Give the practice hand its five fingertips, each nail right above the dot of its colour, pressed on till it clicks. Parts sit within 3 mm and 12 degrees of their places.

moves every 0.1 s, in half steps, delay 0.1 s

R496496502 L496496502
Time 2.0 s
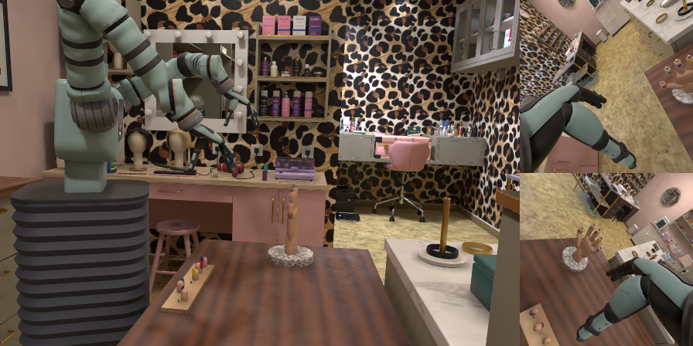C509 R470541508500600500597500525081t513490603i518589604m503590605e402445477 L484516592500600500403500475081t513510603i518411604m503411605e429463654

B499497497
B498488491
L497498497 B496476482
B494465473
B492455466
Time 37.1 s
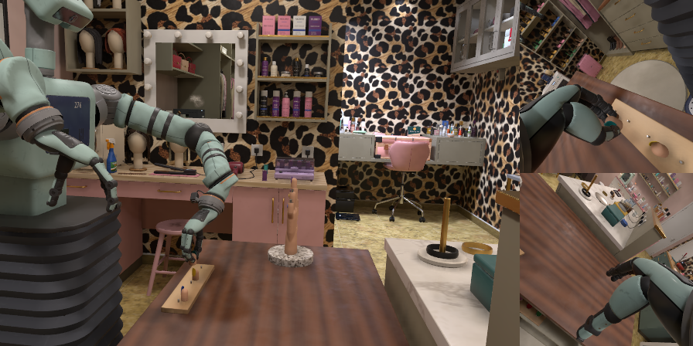C509 R431541406500600500599500488081t513490603i518589604m503590605e357445402 L464589486498600493537507593010t513473604i521450606m506451605e452527573

L557436567500452500500
L557438567500448500500
L559440569500444500500
L559440571500442500500
L559440571500442500500e481426544
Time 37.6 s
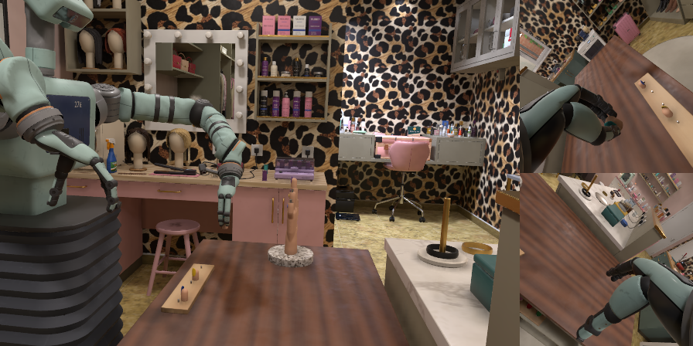C509 R431541406500600500599500488081t513490603i518589604m503590605e357445402 L481572505501600493487507599010t513473604i521450605m506451605e451508592

L559442569500442502500e483430530
L559442569500440502500
L559440569500440500500
L559440569500440500500t503487496m499507497
L561442571502440500500
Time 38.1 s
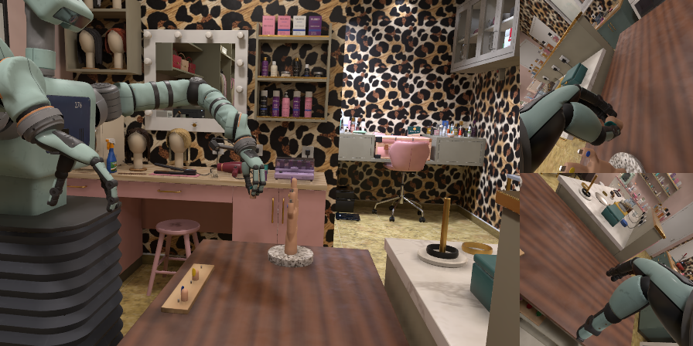C509 R431541406500600500599500488081t513490603i518589604m503590605e357445402 L499557524504600494436507576010t513473604i521450606m506451605e446490602

L563446571502444498500
L563450571502446498500
L565456575502448500500
L565464575500452500500
L563490573500458500500
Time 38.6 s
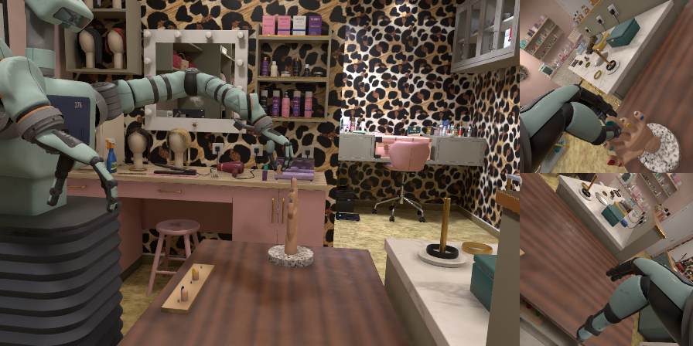C509 R431541406500600500599500488081t513490603i518589604m503590605e357445402 L517543544506600497406507534010t514473604i521450606m505451605e442482605

L557516565502464500500
L535536541502476500500
L512542516502488498500e512516488
L502526504502496498500t501489497m499505498
Lt501491498i498505498m500504498
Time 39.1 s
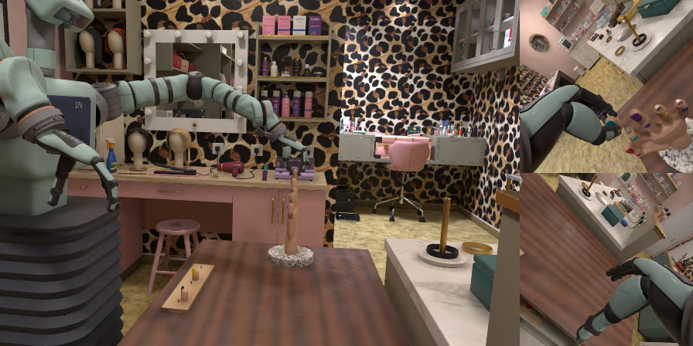C509 R432541406500600500599500488081t513490603i518589604m503590605e357445403 L528550556507600499401507511010t514473604i521450606m505451605e445486602

hold
hold
hold
hold
L498500500
hold
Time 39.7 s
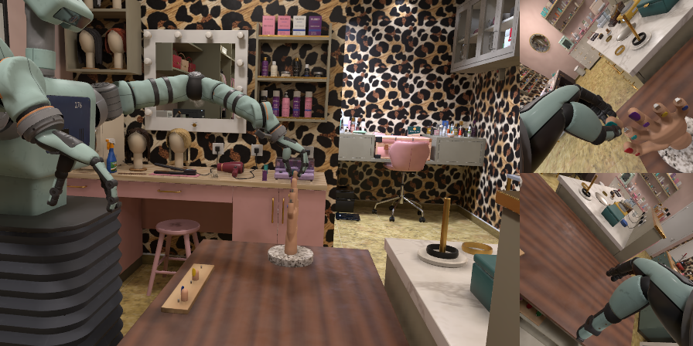C509 R432541406500600500599500488081t513490603i518589604m503590605e357445403 L528550555507600499401507511011t514474605i520450605m506451605e445486602

hold
hold
L496508500500498500500
L496520500
L498518500
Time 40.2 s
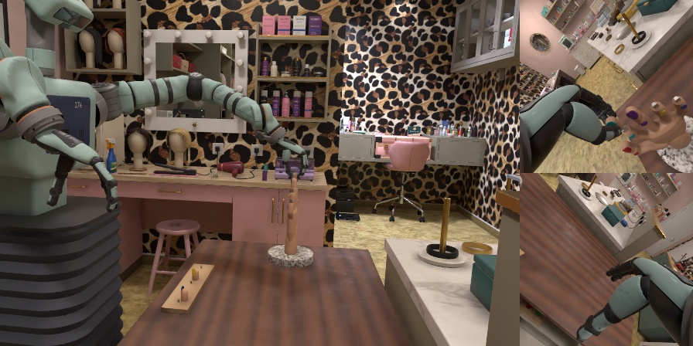C509 R431541406500600500599500488081t513490603i518589604m503590605e357445403 L528553555507600499401507510011t514474605i520450605m506451605e445487601

L498510502t500490497
L498506502
L498506500
hold
Lt501489497
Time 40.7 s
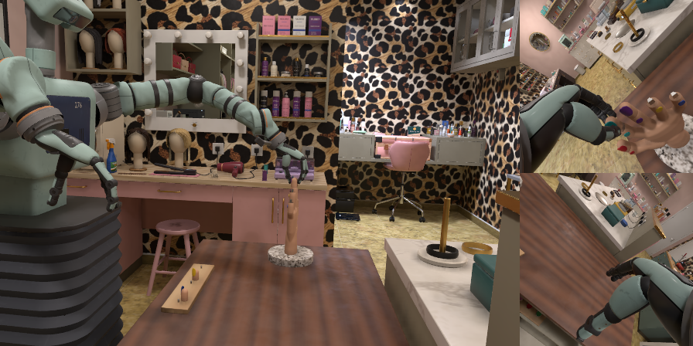C509 R431541406500600500599500488081t513490603i518589604m503590605e357445403 L528555555507600499401507510011t513474604i520450605m506451605e446488601

L498500500t501488496i500506498m499505498
Lt501487496i499506498m499506498
Lt502484494i499508497m499508497
L498504502498500504500t503476490i498512495m499512495
L500508502496500506500t504475489i498513495m499512494
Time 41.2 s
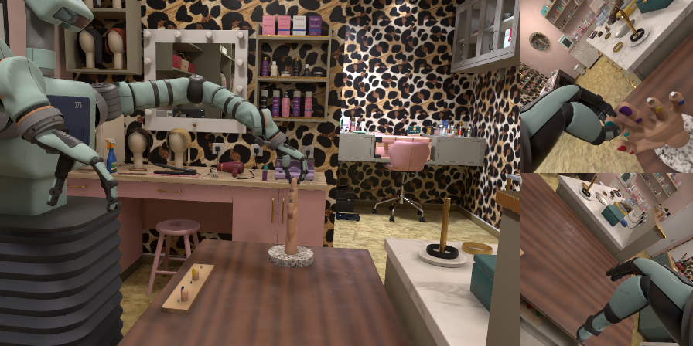C509 R431541406500600500599500488081t513490603i518589604m503590605e357445402 L528556555506600499401506510009t512472604i521451605m505451605e446489601

L500514500498500504500m500513494
L498518500
L498520500
L500518500
L498504498
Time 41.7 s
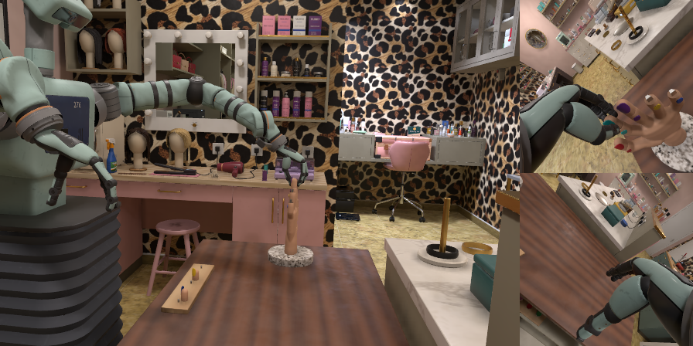C509 R431541406500600500599500488081t513490603i518589604m503590605e357445402 L528557556505600498401505510008t513471604i522452605m506450605e446490600

L498496498
L500496498
L498496498
hold
L498496498
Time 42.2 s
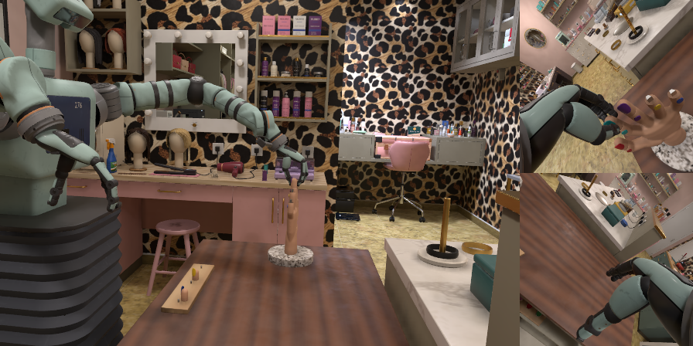C509 R431541406500600500599500488081t513490603i518589604m503590605e357445403 L528557556504600498401504510008t513472604i522452605m506450606e446489601

Lt502481493i497509497m499510495
Lt501493498i499503499m500504498
L498498498t500501500i500499500m500499500
Lt500501500m500499500
Lt500501500i500498500m500498500
Lt501502500i500497500m500498500
Lt501505500i500493500m500493500
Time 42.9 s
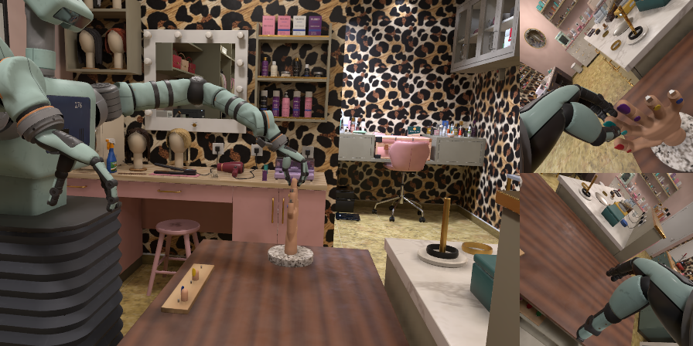C509 R431541406500600500599500488081t513490603i518589604m503590605e357445403 L528557555504600498401504510012t512474604i522450605m506448606e446489601

L498498500t501510500i499490500m500489499
Lt500507500m500492499
Li498495500
Lt499500500m499500500
Li499500500
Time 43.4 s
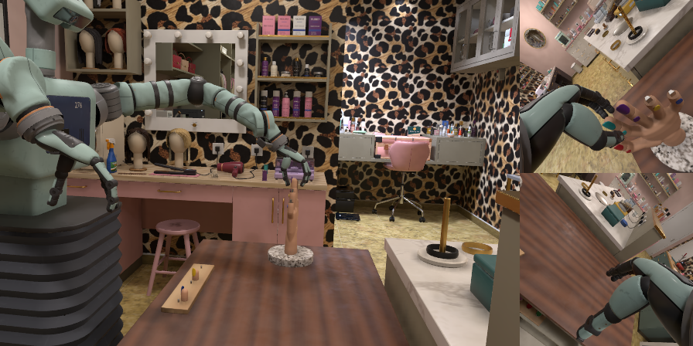C509 R431541406500600500599500488081t513490603i518589604m503590605e357445403 L528557555504600498401504510031t513482604i520439605m505439605e446490601

hold
L498480500
L498450500
L486428492500498500500
L467420475500496500500e488452500
L449442455500494500500e490454494
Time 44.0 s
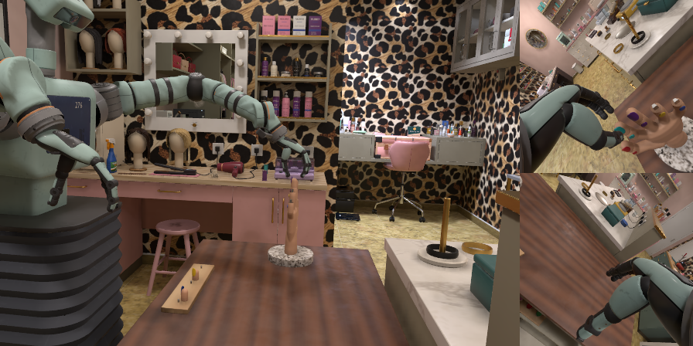C509 R432541406500600500599500488081t513490603i518589604m503590605e357445403 L527548555504600498401504510030t512482604i520440605m505439605e445485602

L433482439500494500500
L425518431500494500500
L425536433502494500500
L427548435500494500500
L429552435500492500500
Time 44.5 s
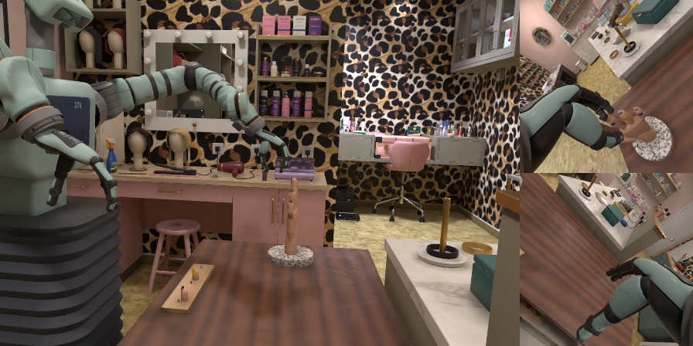C509 R431541406500600500599500488081t513490603i518589604m503590605e357445403 L509546539505600499400505504030t512482604i520440605m505439605e444478599

L431556437500492500500
L431558439500492500500
L431558441500492500500e531522435
L431558441500492500500
L433560441500492500500
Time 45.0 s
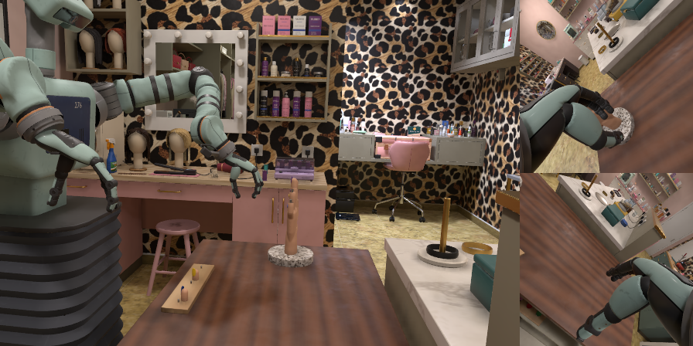C509 R431541406500600500599500488081t513490603i518589604m503590605e357445402 L490562522506600499400506496030t512482604i520440605m505439605e452483585

L433562441500494500500
L435560441500494500500
L435562443500492500500
L437564445500494500500
L441566449500496498500
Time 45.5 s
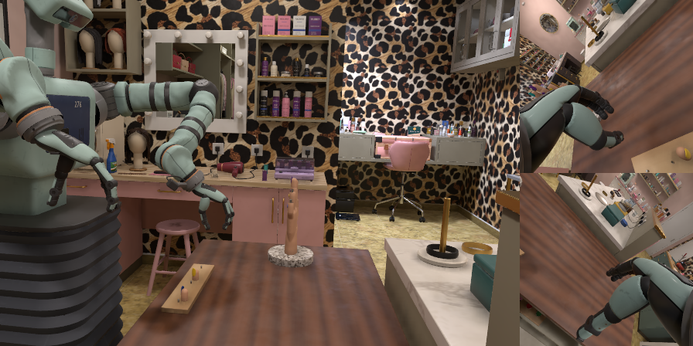C509 R431541406500600500599500488081t513490603i518589604m503590605e357445402 L472580505506600500401506489030t512482604i520440605m505439605e457496563

L451562461500496498500e491554430
L470550477500498500500
L484532490
L492514500
hold
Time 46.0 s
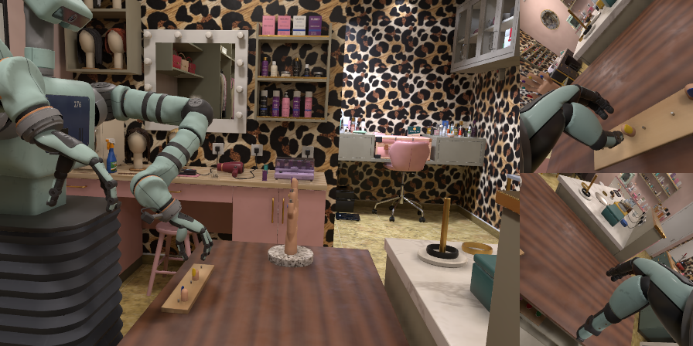C509 R431541406500600500599500488081t513490603i518589604m503590605e357445402 L461596495507600501401507486030t512482604i520440605m505439605e455509547

hold
hold
hold
hold
L500496502
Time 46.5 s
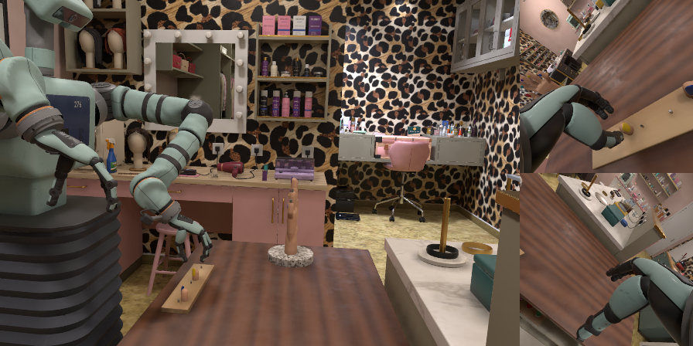C509 R431541406500600500599500488081t513490603i518589604m503590605e357445402 L461596495507600501401507486030t512482604i520440605m505439605e455509547

hold
hold
hold
L500520504500508500500
L502542504500518500500
L502540504e496544516
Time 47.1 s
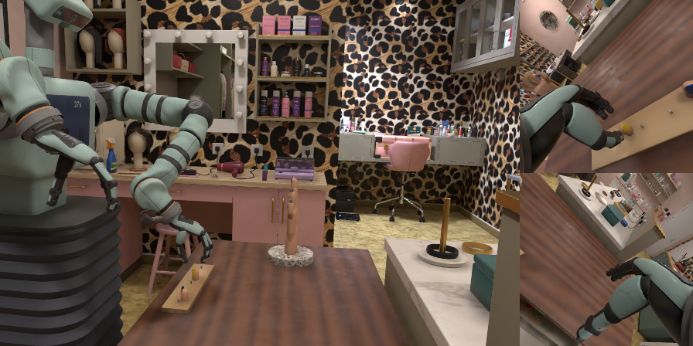C509 R431541406500600500599500488081t513490603i518589604m503590605e357445402 L461598496507600501401507489030t512482604i520440605m505439605e455511548

L502530504e496544520
L500516502e496530512
L498502502
hold
hold
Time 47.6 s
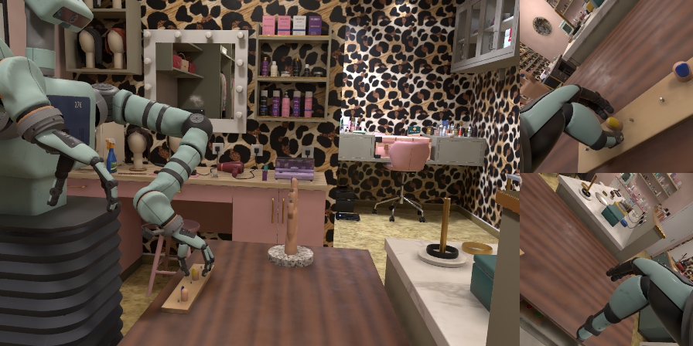C509 R431541406500600500599500488081t513490603i518589604m503590605e357445402 L462605496507600501400507494030t512482604i520440605m505439605e454519551

L498498502t500498500i500502500m500502500
L498500502t500496500i500505500m500505500
hold
Lt500496500i500505500m500505500
Lt500497500i500505500m500505500
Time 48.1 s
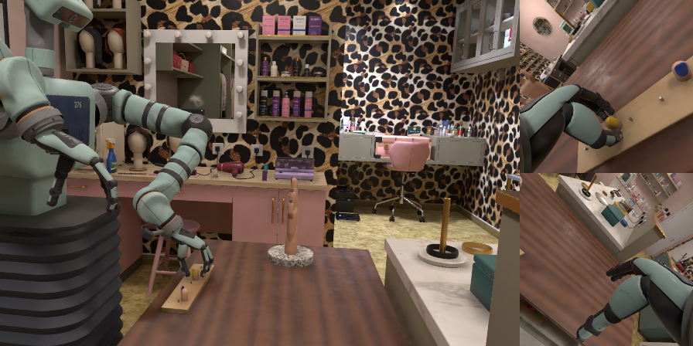C509 R431541406500600500599500488081t513490603i518589604m503590605e357445402 L462606496507600501400507494022t513478604i520444605m505443605e454519551

Lt500497500i500505500m500505500
Lt500497500i500505500m500505500
Lt500497500i500505500m500505500
Lt500496500i500505500m500505500
Lt500501500i500503500m500501500
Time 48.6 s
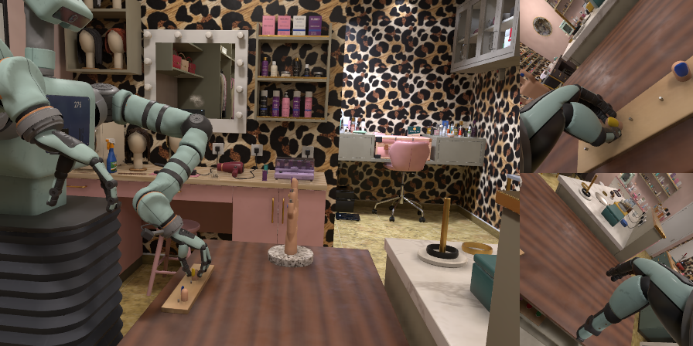C509 R431541406500600500599500488081t513490603i518589604m503590605e357445402 L462606496507600501400507494013t513475604i520450606m505450605e454519551

L500494502t501495499i499502499m500502499
L500472502500502500500t501489497i499504498m500503498
L506450502500504500500t502485495i498505497m500505497
L528452499500514500500t501487496
L546464497500526500500t501487496i498507498m500507497
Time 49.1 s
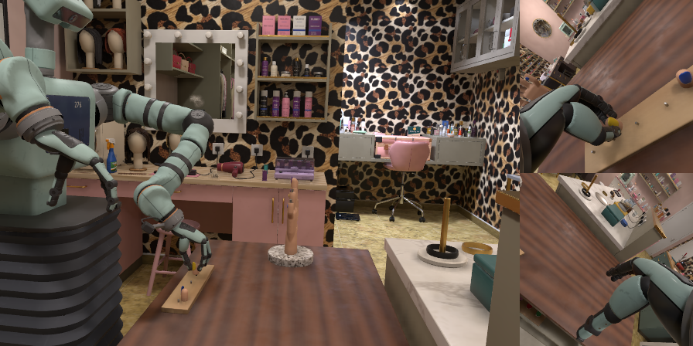C509 R431541406500600500599500488081t513490603i518589604m503590605e357445402 L463600496507600501400507496010t513474604i520451605m505451605e455515553

L554478497500532500500i499508498
L554490497498532500500e505480526
L552496497498532498500e502484520
L552500499500532498500
L554504497500532500500
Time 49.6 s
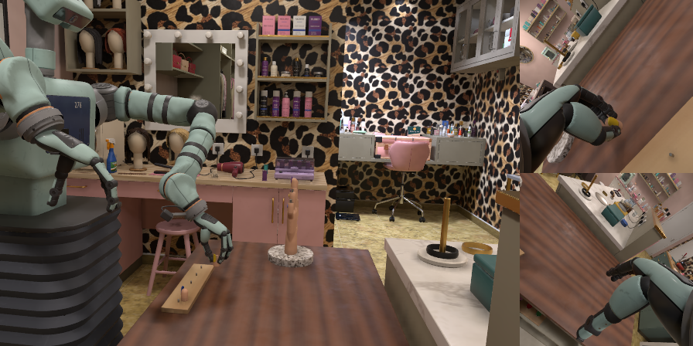C509 R432541406500600500599500488081t513490603i518589604m503590605e357445402 L478596494507600499404507527009t513473604i521452605m505451605e457508561

L554512497498530500500
L538522499498520500500
L518530502498510500500
L506518502498506500500
L500504502
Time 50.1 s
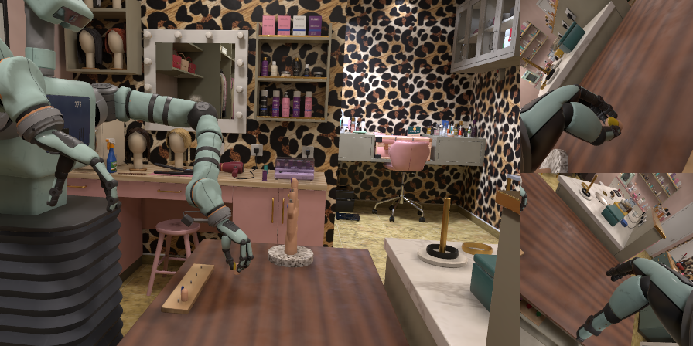C509 R432541406500600500599500488081t513490603i518589604m503590605e357445402 L488601493506600497411507544009t513473604i521452605m505451605e456511562

hold
hold
L498510502
L498522502e498516490
L498524502
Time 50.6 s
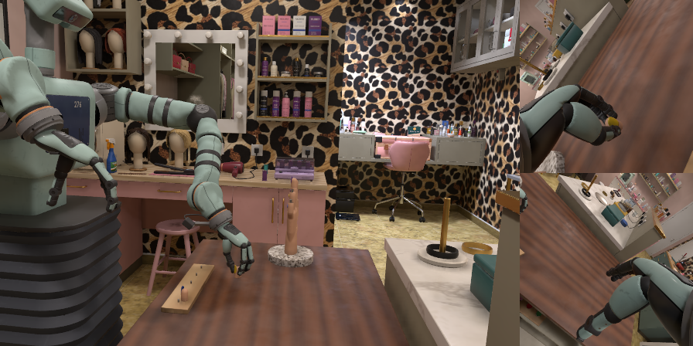C509 R431541406500600500599500488081t513490603i518589604m503590605e357445402 L489603493506600497411507545009t513473604i521452605m505451605e456513562

L498522502
L498516502
L498508502
L498504502
L498500502
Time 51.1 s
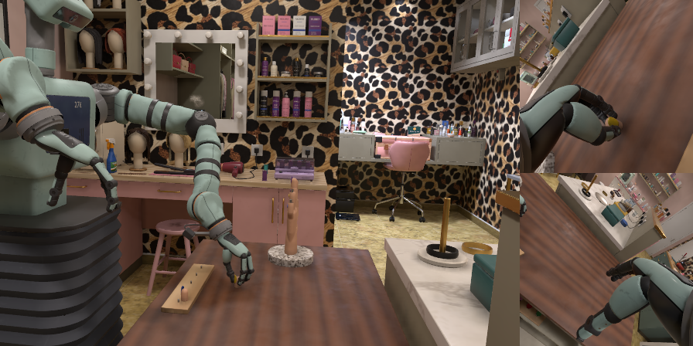C509 R431541406500600500599500488081t513490603i518589604m503590605e357445402 L489609493506600497411507545009t513473604i521452605m505451605e455517560

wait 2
Lt500493498i499503499m500503499
Lt500499500i500500501m500501500
Lt500501500i500499500m500499500
Lt500502500i500499500m500498500
Lt500502500i500498499m500498500
Lt500503500i500497500m500497500
Lt500508500i500489500m500490500
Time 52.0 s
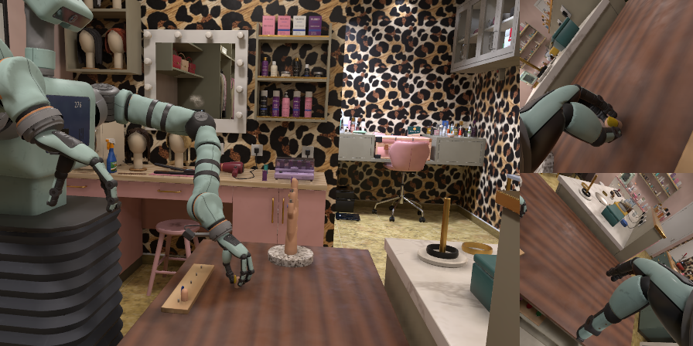C509 R431541406500600500599500488081t513490603i518589604m503590605e357445402 L489609493506600497411507545014t513476604i521450606m505449605e455518560

Lt500507500
Lt500504500
Li499497500
hold
hold
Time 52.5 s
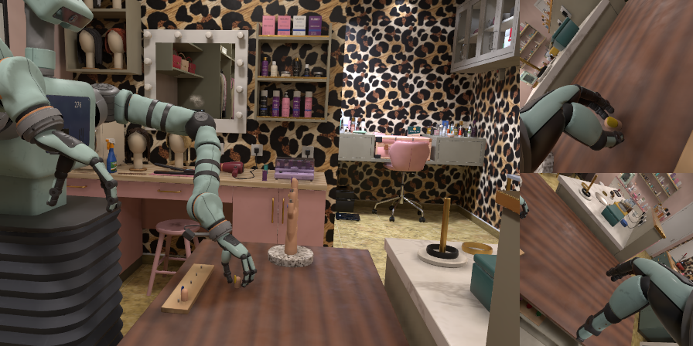C509 R431541406500600500599500488081t513490603i518589604m503590605e357445402 L489609493506600497411507545031t513482604i520439606m505439605e455518560

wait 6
L496470502
L492448502500496500500
L494458504500484500500
L496476502500470500500e502488484
L498486500500464500500
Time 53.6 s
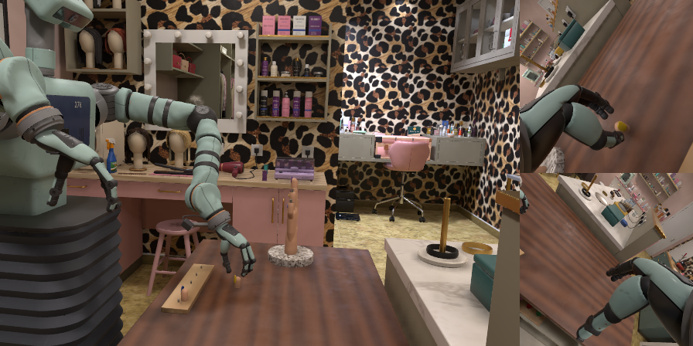C509 R431541406500600500599500488081t513490603i518589604m503590605e357445402 L488602493506600497409507540031t513482604i520439606m505439605e456513562

L496490500502464500500
L496490502502464500500
L498488502500466500500
L498492502500478498500
hold
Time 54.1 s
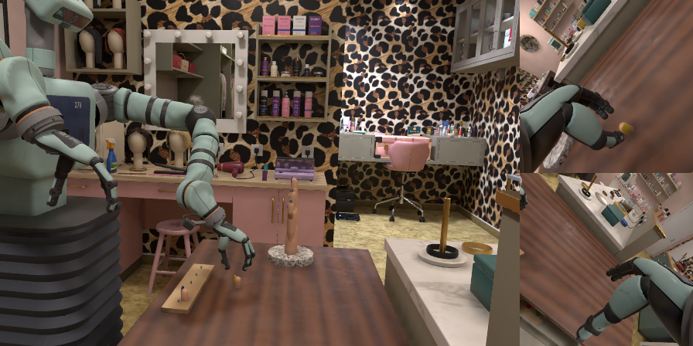C509 R431541406500600500599500488081t513490603i518589604m503590605e357445402 L488599493506600499400506507031t513482604i520439606m505439605e456513556

L498496502
hold
L500498502500498500500
L500510502500490500500
L500520500500480500500
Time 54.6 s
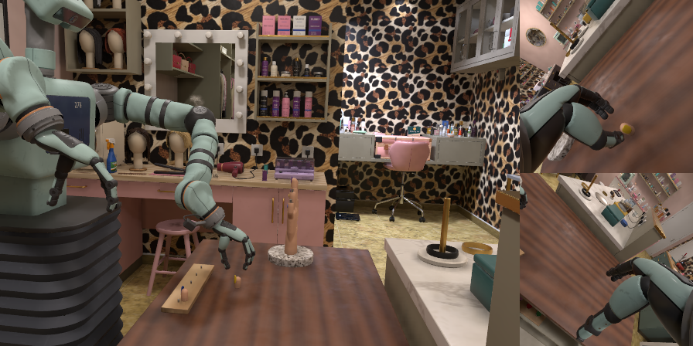C509 R431541406500600500599500488081t513490603i518589604m503590605e357445402 L488600493507600500400507500031t513482604i520439606m505439605e455515554

L500526500500480500500e491524472
L500530502500484500500
L500526502500490500500
L500518502
L500508502
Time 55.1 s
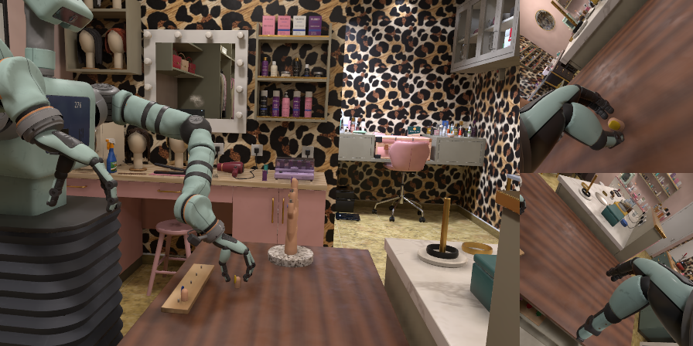C509 R431541406500600500599500488081t513490603i518589604m503590605e357445402 L488607493506600501401507488031t513482604i520439606m505439605e453520549

L498500502
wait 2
Lt500497500i500504500m500503500
L500498502t500495500i500507500m500505500
Lt500495500m500505500
Lt500496500i500507499m500505500
